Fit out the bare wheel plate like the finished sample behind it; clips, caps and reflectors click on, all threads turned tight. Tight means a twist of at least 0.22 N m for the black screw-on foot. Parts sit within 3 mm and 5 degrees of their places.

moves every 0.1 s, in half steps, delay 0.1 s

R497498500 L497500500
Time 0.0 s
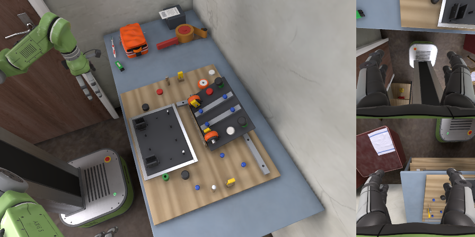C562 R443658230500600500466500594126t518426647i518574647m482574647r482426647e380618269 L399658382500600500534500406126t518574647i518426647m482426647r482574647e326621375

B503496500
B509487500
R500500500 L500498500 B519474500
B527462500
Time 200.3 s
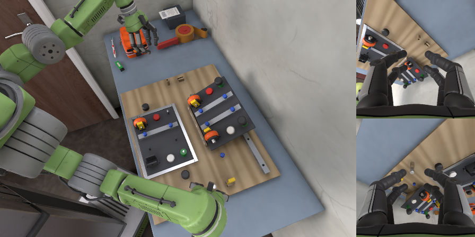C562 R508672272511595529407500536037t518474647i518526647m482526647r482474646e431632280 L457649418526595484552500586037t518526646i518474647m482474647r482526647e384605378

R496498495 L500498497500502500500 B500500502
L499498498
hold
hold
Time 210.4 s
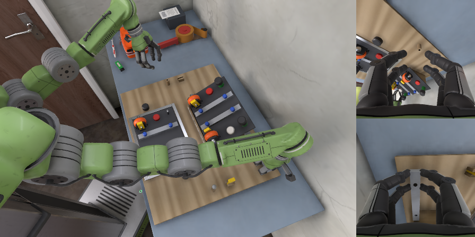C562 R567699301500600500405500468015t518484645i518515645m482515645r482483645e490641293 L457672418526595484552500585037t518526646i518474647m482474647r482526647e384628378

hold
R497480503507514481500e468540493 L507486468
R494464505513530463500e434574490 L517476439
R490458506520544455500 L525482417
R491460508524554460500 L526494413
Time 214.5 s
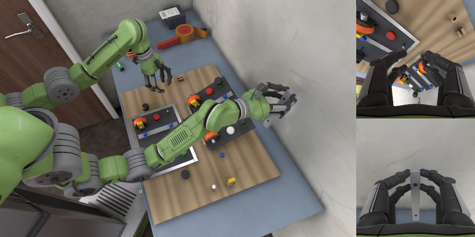C562 R572637337593521531532496406015t518484645i518515645m482515645r482483645e452666297 L469672385526595484552500585037t518526646i518474647m482474647r482526647e387633359

hold
hold
hold
hold
hold
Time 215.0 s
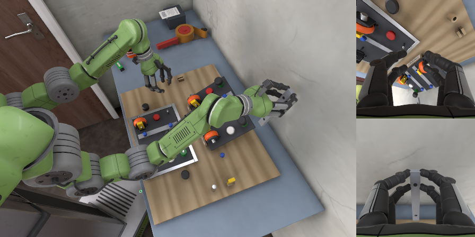C562 R571636337591527531533499405015t518484645i518515645m482515645r482483645e454663297 L469672384526595484552500585037t518526646i518474647m482474647r482526647e387633359

L494498499
hold
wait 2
Ri500458471r500539476 B501501500
B506506500
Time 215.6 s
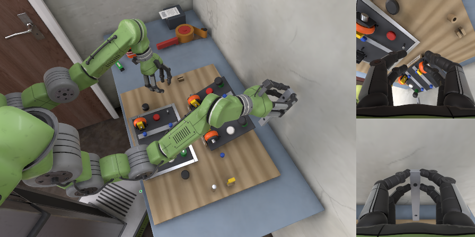C562 R571636337591527531533498405015t518484645i518515645m482515645r482483645e454663297 L469672385526595484552500585037t518526646i518474647m482474647r482526647e387633359

B516516500
R494496505500502500500 B527528500
R492496512 B536537501
B541542501
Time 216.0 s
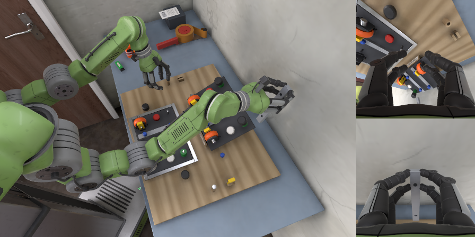C562 R569637343591527531532499405015t518484645i518515645m482514645r482483645e451663305 L467672390526595485552500585037t518526646i518474647m482474647r482526647e384633367

B541541501
B535536500
B526527500
B515515500
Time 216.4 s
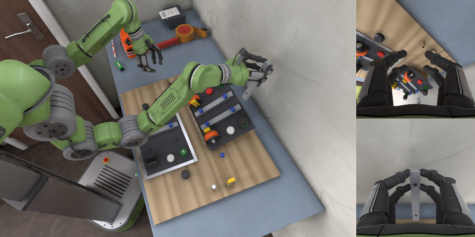C562 R560636370591527530532498405015t518484645i518515645m482514645r482483645e442663330 L457673417526595483552501585037t518526646i518474647m482474647r482526647e375633392

hold
hold
hold
R500500503500498500500
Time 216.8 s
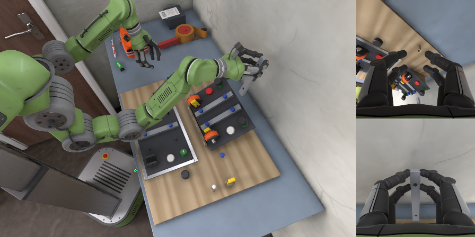C562 R559636372591527530532499405015t518484645i518515645m482514645r482483645e442664332 L456672419526595484552500585037t518526646i518474647m482474647r482526647e374633393

hold
hold
hold
hold
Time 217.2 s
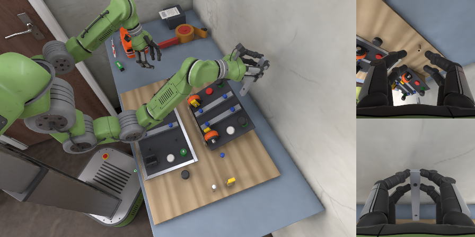C562 R559637372591527531533499406015t518484645i518515645m482514645r482483645e442663332 L457672419526595484552500585037t518526646i518474647m482474647r482526647e375633394

R498496494
hold
R501502502498500501500
R519524507495502512500
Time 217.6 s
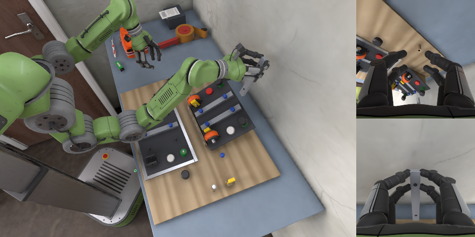C562 R559636372591527531533499405015t518484645i518515645m482514645r482483645e442663332 L457672419526595484552500585037t518526646i518474647m482474647r482526647e375633394

R536546512492504525500
R537550510492504528500
R526542507494504521500
R515530503494502515500
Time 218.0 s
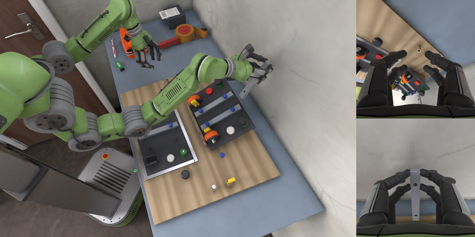C562 R565645374587540528531499405015t518484645i518515645m482514645r482483645e448659334 L457672419526595484552500585037t518526646i518474647m482474647r482526647e374633394

R508524501496502514500
R504520499496502514500
R503524497496502514500
R503526497496502514500
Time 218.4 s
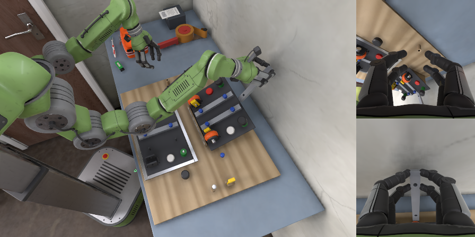C562 R568651374583550525529499404015t518484645i518515645m482514645r482483645e452656336 L457672419526595484552500585037t518526646i518474647m482474647r482526647e374633394

R503530497494502515500
R503530497494504518500
R502532496494504521500
R501534494495504522500
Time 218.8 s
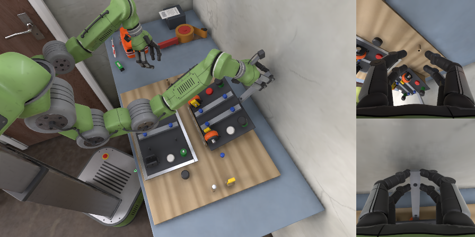C562 R570658374577560522528499404015t518484645i518515645m482514645r482483645e455653337 L457672419526595484552500585037t518526646i518474647m482474647r482526647e374633394

R499538493492504525500
R498544491493504529500
R495546491491504533500
R492552484491508539500
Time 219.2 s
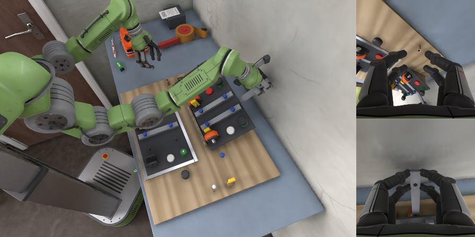C562 R570668372564575516525499403015t518484645i518515645m482514645r482483645e462647339 L457672419526595484552500585037t518526646i518474647m482474647r482526647e374633394

R485558479489510543500
R478564471490512547500
R473564468491512549500
R476556471493512542500
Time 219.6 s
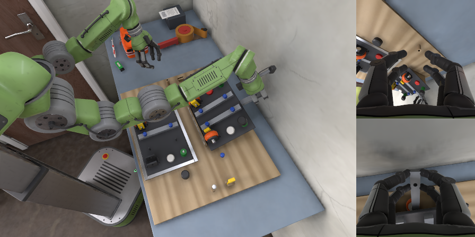C562 R567680368542590508519499402015t518484645i518515645m482514645r482483645e468639340 L457672419526595484552500585037t518526646i518474647m482474647r482526647e374633394

R481544477494510534500
R488524486498506520500
R492506494
R496498498500500500500
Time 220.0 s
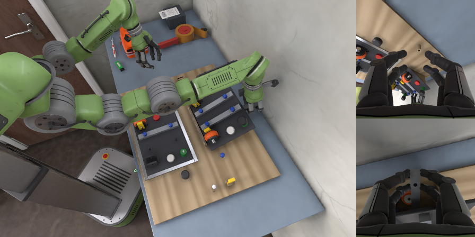C562 R563690364519598502513500401015t518484645i518515645m482514645r482483645e476631340 L457672419526595484552500585037t518526646i518474647m482474647r482526647e374633394

hold
R497496500
hold
hold
hold
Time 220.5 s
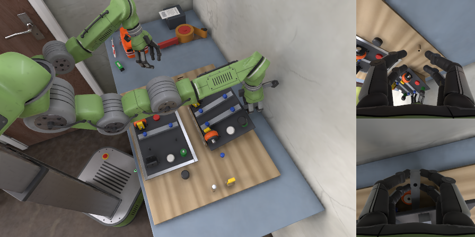C562 R563690364519598502513500401015t518484645i518515645m482514645r482483645e476631340 L457672419526595484552500585037t518526646i518474647m482474647r482526647e374633394

R496484517503494482500
R493472535505490465500
R488472536506490464500
R489476527504492471500
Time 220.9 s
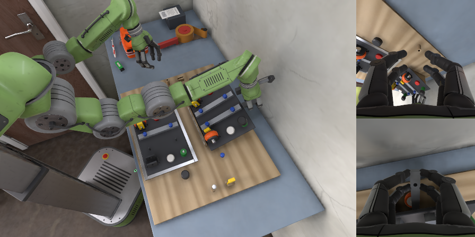C562 R563687368534594505517499401015t518484645i518515645m482514645r482483645e470637340 L457672419526595484552500585037t518526646i518474647m482474647r482526647e374633394

R493486514503496485500
R497494505501498494500i500458470r500539477
R499498498
hold
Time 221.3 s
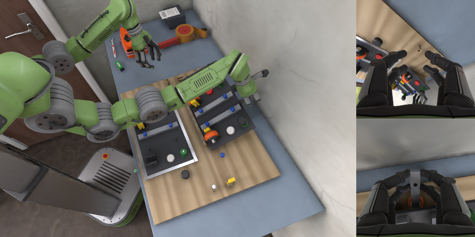C562 R563685371543590508520499402015t518484645i518515645m482514645r482483645e464643340 L457672419526595484552500585037t518526646i518474647m482474647r482526647e374633394

hold
hold
hold
R502500499502500499500
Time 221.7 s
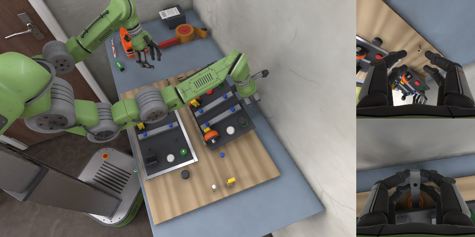C562 R562685371543590508520499402015t518484645i518515645m482514645r482483645e464643340 L457672419526595484552500585037t518526646i518474647m482474647r482526647e374633394

R508502501502500496500
R517496502502500490500
R521486503504498483500
R521476503506500476500
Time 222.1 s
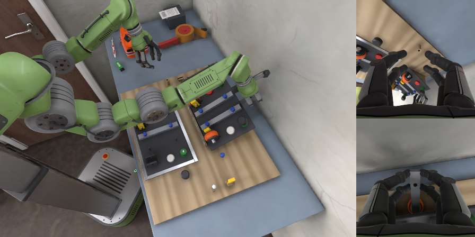C562 R566684371548587509520500402015t518484645i518515645m482514645r482483645e464644340 L457672419526595484552500585037t518526646i518474647m482474647r482526647e374633394

R518474503505500472500m500460474
R513474503504500471500
R508474501504500471500
R503476500505500472500
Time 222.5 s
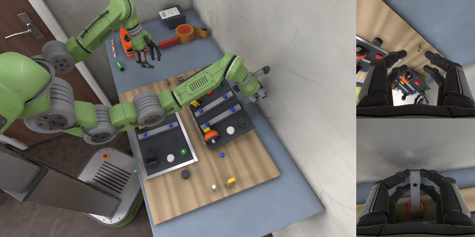C562 R569679372561579512520499402015t518484645i518515645m482514645r482483645e461648339 L457672419526595484552500585037t518526646i518474647m482474647r482526647e374633394

R497480500506500476500e474540493 Le501496502
R496488501504500483500
R497496500
hold
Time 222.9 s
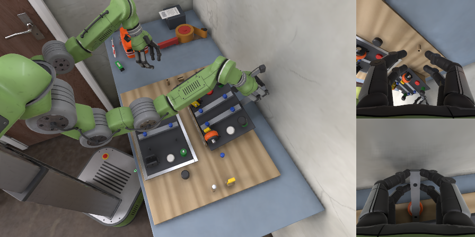C562 R570676372570570514520499402015t518484645i518515645m482514645r482483645e456654338 L457672419526595484552500585037t518526646i518474647m482474647r482526647e374633394

hold
hold
R487492506502496496500
R476484515501492492500
R471480527503488487500
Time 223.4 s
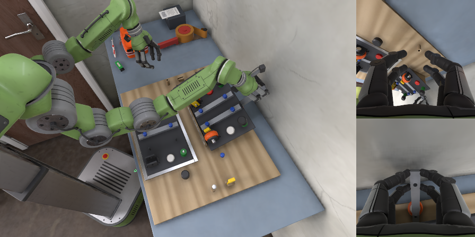C562 R569675373571569514521499402015t518484645i518515645m482514645r482483645e456655338 L457672419526595484552500585037t518526646i518474647m482474647r482526647e374633394

R471480534504484483500
R475486536506482482500
R480490535506482482500
R484494531506484485500
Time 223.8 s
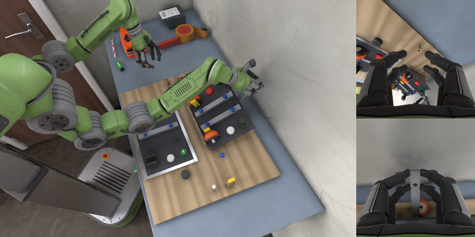C562 R564672379575562523530499405015t518484645i518515645m482514645r482483645e450659337 L457672419526595484552500585037t518526646i518474647m482474647r482526647e374633394

R488498526507484486500
R493500519505486488500
R496500514504488489500
R498498510505490491500
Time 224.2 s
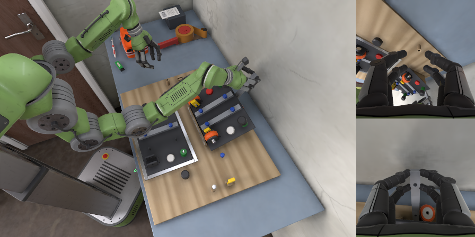C562 R562672386578552535541499409015t518484645i518515645m482514645r482483645e446664336 L457672419526595484552500585037t518526646i518474647m482474647r482526647e374633394

R498500507504492492500
R498500501503496495500
hold
hold
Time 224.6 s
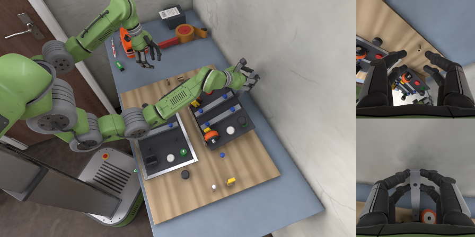C562 R563672387579548539545499411015t518484645i518515645m482514645r482483645e445665335 L457672419526595484552500585037t518526646i518474647m482474647r482526647e374633394

R497496500
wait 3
R501496492498500504500
R504496486497500505500
R511496475
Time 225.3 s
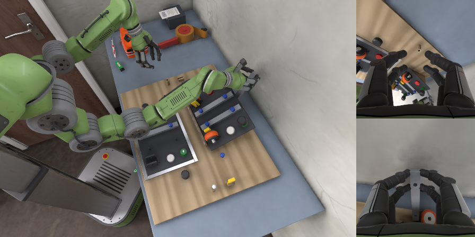C562 R563672386578549539545499411015t518484645i518515645m482514645r482483645e446664335 L457672419526595484552500585037t518526646i518474647m482474647r482526647e374633394

R514498467
R518498456
R522498448
R525498445
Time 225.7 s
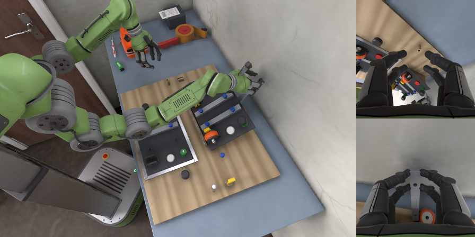C562 R566672381577550539545499411015t518484645i518515645m482514645r482483645e447664333 L457672419526595484552500585037t518526646i518474647m482474647r482526647e374633394

R524496444500504497500
R520492439504516492500
R516490435506530485500
R517490433506538485500
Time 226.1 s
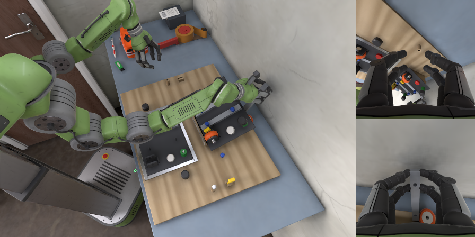C562 R572672367582547534539499408015t518484645i518515645m482514645r482483645e448665329 L457672419526595484552500585037t518526646i518474647m482474647r482526647e374633394

R520492434502540490500
R520496434499532496500
R517496436499522498500
R510498437499512498500
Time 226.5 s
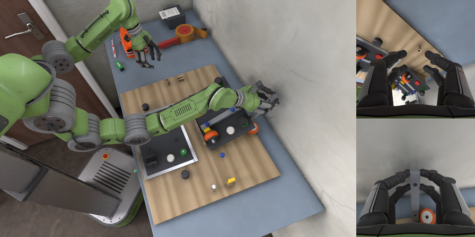C562 R576670355590541516518499402015t518484645i518515645m482514645r482483645e447666329 L457672419526595484552500585037t518526646i518474647m482474647r482526647e374633394

R506496438
R503498441
R505496441
R505498441
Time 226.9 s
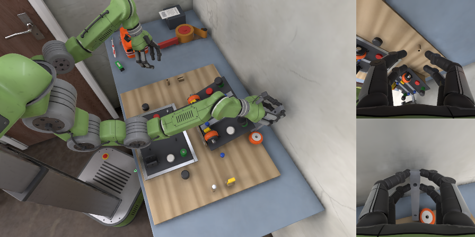C562 R578671343591541511513499401015t518484645i518515645m482514645r482483645e447666325 L457672419526595484552500585037t518526646i518474647m482474647r482526647e374633394

R505496441
R504496445
R504496452
R502498462
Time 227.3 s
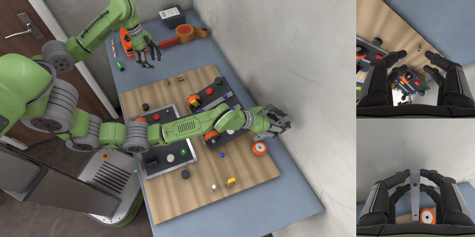C562 R580671330591541511513499401015t518484645i518515645m482514645r482483645e448665320 L457672419526595484552500585037t518526646i518474647m482474647r482526647e374633394

R500498472
R497498484
hold
hold
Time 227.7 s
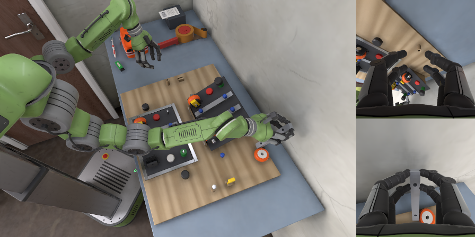C562 R580671325591541511513499401015t518484645i518515645m482514645r482483645e449665319 L457672419526595484552500585037t518526646i518474647m482474647r482526647e374633394

R497496500
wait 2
R496486524500496503500t500530482m501461475
R495474551498490507500
R493464576498482510500
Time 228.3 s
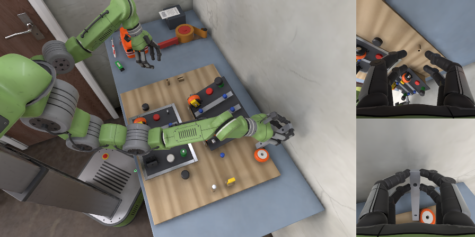C562 R580670326590542512513499401015t518484645i518515645m482514645r482483645e449665319 L457672419526595484552500585037t518526646i518474647m482474647r482526647e374633394

R491466589497478513500
R490472581497482513500
R490482566498486510500
R490492547498490507500
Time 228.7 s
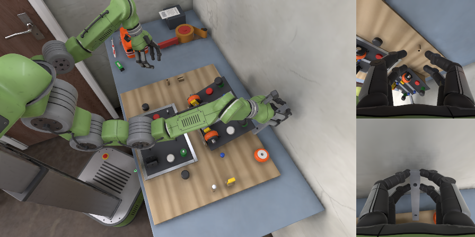C562 R579664343585549522526498403015t519484645i518515645m482514645r482483645e453660323 L457672419526595484552500585037t518526646i518474647m482474647r482526647e374633394

R491496536499492506500
R490498529499496506500
R492498525499496506500
R491498523498496504500
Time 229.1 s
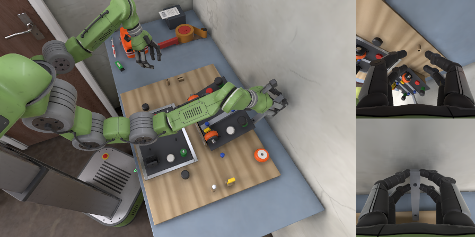C562 R577664352581553526531499405015t519484645i518515645m482514645r482483645e455657326 L457672419526595484552500585037t518526646i518474647m482474647r482526647e374633394

R491500520498498504500
R488502517498498507500
R487500516498498507500
R486504517496496511500
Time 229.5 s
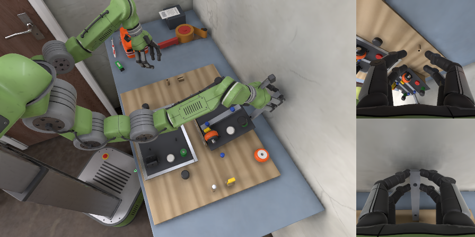C562 R576665356578556526533499405015t519484645i518515645m482514645r482483645e455656328 L457672419526595484552500585037t518526646i518474647m482474647r482526647e374633394

R486512517494496518500
R484524516489494530500
R483538514485492541500
R482550513481488549500
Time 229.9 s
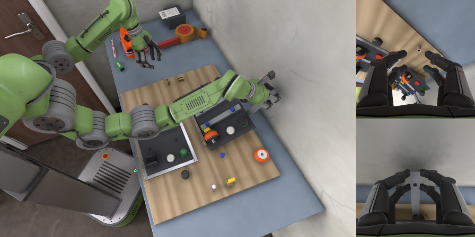C562 R573669360567570525536499407015t519484645i518515645m482514645r482483645e461649330 L457672419526595484552500585037t518526646i518474647m482474647r482526647e374633394

R478556511478486552500
R471558512477484550500
R463558512476482549500
R463554512478484542500
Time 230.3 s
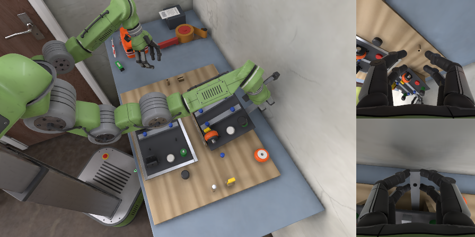C562 R569680362540590519544500410015t519484645i518515645m482514645r482483645e469639334 L457672419526595484552500585037t518526646i518474647m482474647r482526647e374633394

R469542510482486531500
R480524507490492516500
hold
hold
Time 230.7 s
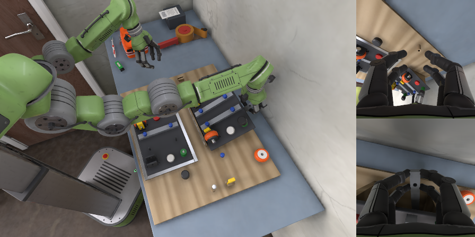C562 R563690365517598510553500415015t519484645i518515645m482514645r482483645e477630338 L457672419526595484552500585037t518526646i518474647m482474647r482526647e374633394

hold
hold
hold
R496490511503508495500
